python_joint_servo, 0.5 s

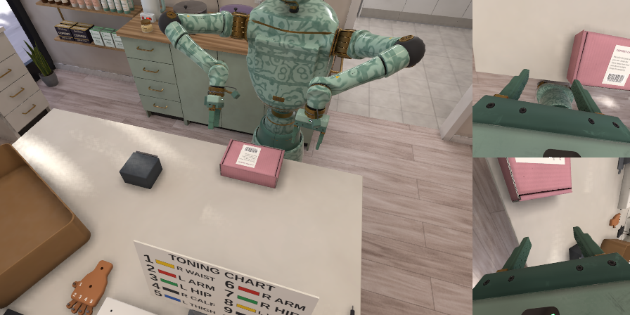R joints 118 47 -124 128 69 -67 14, 500 -183 146, 58 10 -81, 80 14 58, 80. L joints 129 39 -127 113 115 -72 88, 490 192 173, 21 -1 -98, 0 -100 1, 80. Torso joints 324. Base. Camera 1267 226 938, -61 -25 -76, -37 93 -1
right.servo_j([2.064, 0.824, -2.171, 2.226, 1.204, -1.176, 0.239])
right.gripper.move(0.080)
left.servo_j([2.245, 0.676, -2.215, 1.964, 2.015, -1.265, 1.531])
left.gripper.move(0.080)
torso.move(0.324)
base.move(0.000, 0.000, 0.000)

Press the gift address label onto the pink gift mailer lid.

finish()
